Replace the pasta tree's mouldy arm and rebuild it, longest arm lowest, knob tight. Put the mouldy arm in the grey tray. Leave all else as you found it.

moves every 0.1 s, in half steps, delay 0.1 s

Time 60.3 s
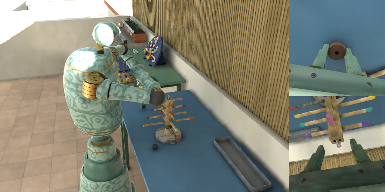C526 R522687638563576516476500597059e510655561 L490760729500600500552500586037e452650760

R512516503 L498512499
R525532506499500502500e489542498 L498524499
R532540505e487548494 L500526500
R534542507e489538495 L499522502500500500521
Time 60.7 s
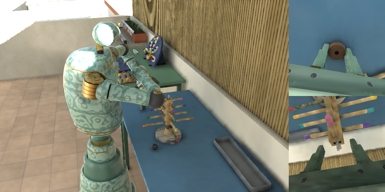C526 R524691638562577515476500597059e509659561 L489762729500600500552500586037e454652759

R529538506 L498514499
R522530506
R514518504
hold
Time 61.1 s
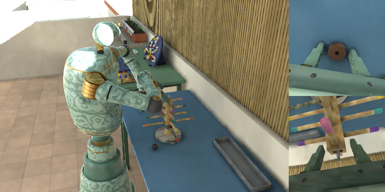C526 R531699640562577515476500597059e507666560 L489765729500600500552500586058e456653758

hold
R497498501502500501488
hold
hold
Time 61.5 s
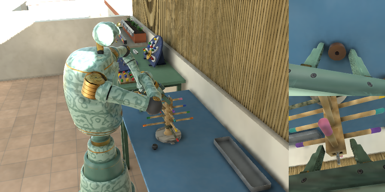C526 R532700640562577516476500597054e507666560 L489765729500600500552500586058e456653758

hold
R498498499500500500460
R498498499500500500460
R500500500500500500490
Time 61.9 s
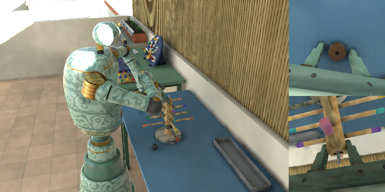C526 R532700640562577516476500597039e507666560 L489765729500600500552500586058e456653758

R500500500500500500490
R500500500500500500490 L500494500
L500472500
L501446498
L510430483498506496500
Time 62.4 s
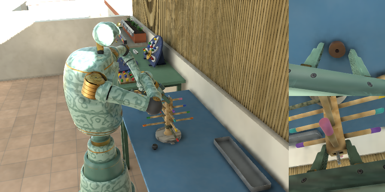C526 R532700640562577516476499597039e507666560 L489761729500600500552500586058e454652759

R499494502 L521424461494512491500
R499470502 L532428440491516488500
R500442500 L541436426489520484500
R500424500 L545440420487524483500
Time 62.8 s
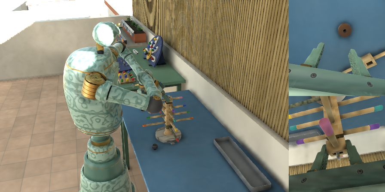C526 R532696640562577516476500597039e507665560 L495746719507600495559500580058e448647761

R501422494 L543442418486524484500
R506446471499502497500 L543442418485522486500
R513476445 L543442418485522486500
R518502422500504500500 L541440417485524486500e535498493
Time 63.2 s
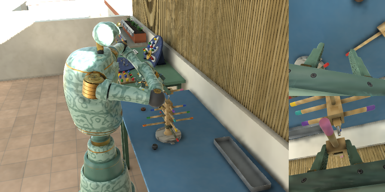C526 R532682636563576516476500597039e510655559 L504733702516597483572500569058e451647760

R521518405499506502500 L542440416482524487500e540492492
R520534402499508502500 L543440418482522487500e542496488
R518546406500508500500 L540440419483522490500
R518556410500506500500 L539440418483522490500
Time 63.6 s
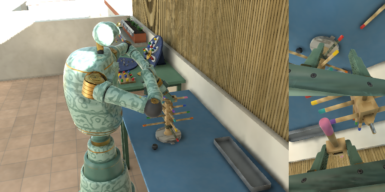C526 R537687616563577513481499598039e506659540 L513720684521592468583500555058e460646758

R518560413500506500500 L540440416481524488500
R517562414500506500500 L539440418480524490500
R517562412500506500500 L540438419479522492503
R517560414500506500500 L538440420479522492500
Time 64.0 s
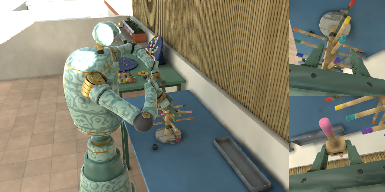C526 R541701597564576510485500599039e494667522 L521707666520585452592500539059e471646754

R517560414500506500500 L535442423481522493500
R517562414500506500500 L527452437484518495500e541492476
R517562414500508500500 L518466455489512495500e531490479
R516560413500508500500 L509482477
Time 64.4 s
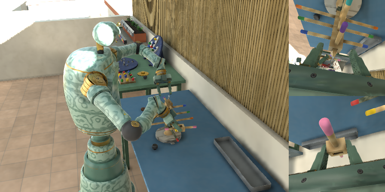C526 R545714578564576507489500599039e481670509 L528695651516578440597500526061e482645748

R516560413500506500500 L503494495
R517560414500506500500 L499498502497500501500
R517560414500506500500
R517560414500506500500 L500500500500500500500
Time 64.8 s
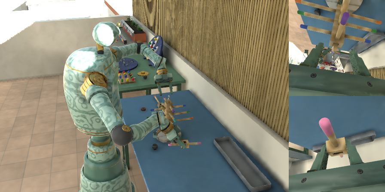C526 R549728559564576504494500600039e471670501 L529694650515577438597500524061e484644746

R517560414500506500500e478494486
R517562414500506500500
R516560416500506500500
R515564418500506500500
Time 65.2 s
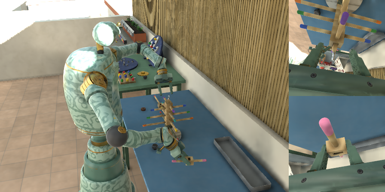C526 R553742540564576501498500600039e466670499 L529694650516577438597500524061e484644746

R514564427500506500500
R509562451
R503548480500502500500
R499526497
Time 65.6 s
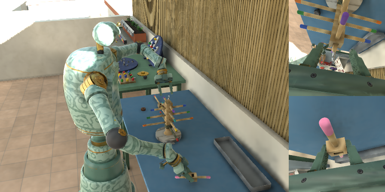C526 R556755527564577499501500600039e465673500 L529694649516577438597500524061e484644746

R498506499
R499500502
hold
R499500502 L498502499
R499510502 L501516487
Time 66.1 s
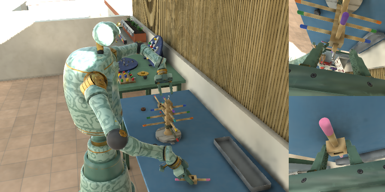C526 R556757526564577499501500600039e466675501 L529694650516577438597500524061e484644746

R499522502 L505530473
R498528499 L508540465
R498524499500500500521 L509540463
R497514501 L507536466
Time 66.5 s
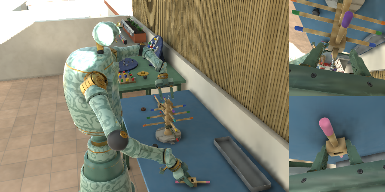C526 R556762526564577499501500600039e466678503 L530701644515577438597500524061e488647743

L505530473
L502518485
hold
hold
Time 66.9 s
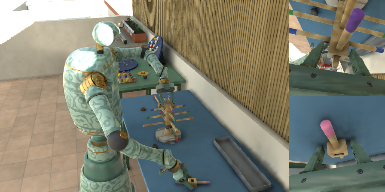C526 R556763526564576499501500600060e466679503 L531706639515577438597500524061e493650738

L500498500500500500486
R501502503500500500500
hold
hold
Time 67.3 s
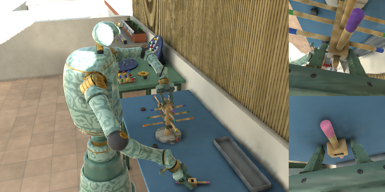C526 R556763526565576499501500600060e466679503 L531706639515577438597500524047e493650738

L500500500500500500460
L500500500500500500460
L497500501500500500490
L497500501500500500490
R499498502 L498500499500500500490
